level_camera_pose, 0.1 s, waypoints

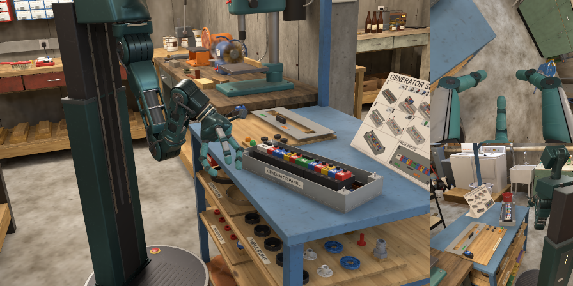R 6 445 1055, 23 69 -69, -79 -28 -54, 62, tips 0 -39 153, 34 20 153, -35 20 153. Base. Camera 576, -2 34 94, 100 6 0
R501611514523569431421472446062t500500500i500500500m500500500 B500500500

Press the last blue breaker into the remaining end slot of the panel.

R501610514523569431421472445062 B477500503
